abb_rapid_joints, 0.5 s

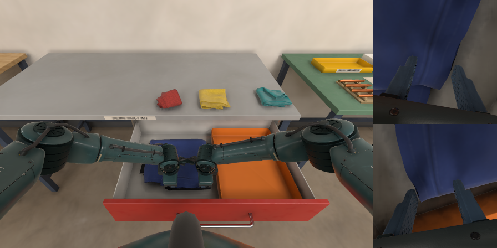R joints 71 13 -119 73 64 -50 -12, 490 -67 63, 22 -1 -98, 98 0 22, 48. L joints 70 12 -117 72 63 -50 -13, 489 53 64, 22 -2 -97, -98 0 -22, 48. Torso joints 404. Base. Head 0 43. Camera 112 0 712, 73 0 -68, 0 -100 0
T_ROB_R: MoveAbsJ [71.2,12.7,-119.1,72.7,64.0,-50.5,-12.3], vmax, fine, tool0;
T_ROB_R: g_MoveTo 48.4;
T_ROB_L: MoveAbsJ [70.1,12.0,-117.1,72.0,63.4,-50.3,-12.6], vmax, fine, tool0;
T_ROB_L: g_MoveTo 47.6;
Set_torso [404.2];
Set_base [0.0,0.0,0.0];
Set_head [-0.1,43.0];

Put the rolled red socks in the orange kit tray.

T_ROB_R: MoveAbsJ [77.7,16.9,-117.0,81.8,67.6,-55.6,-12.6], vmax, fine, tool0;
T_ROB_L: MoveAbsJ [76.1,16.4,-114.6,81.0,66.7,-56.1,-12.8], vmax, fine, tool0;
Set_base [0.0,0.2,0.0];
